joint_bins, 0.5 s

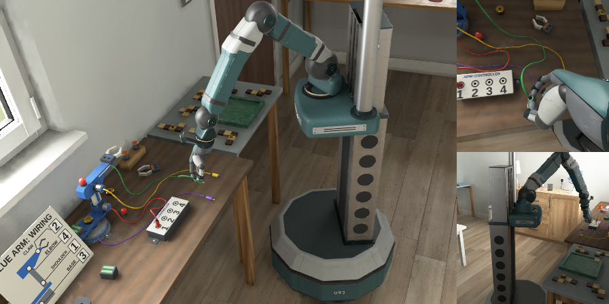R joints -31 39 107 20 102, 513 310 808, -3 67 -74, 39 -68 -62, 1, tips 18 36 106, 22 58 108, 7 45 63. Torso joints 579. Base. Camera 294 1569 1896, 7 -79 -61, -100 -1 -9

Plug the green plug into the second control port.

122 139 136 47 97 0 129 130 126 129 126 126 128 128 128 128 128 128 128
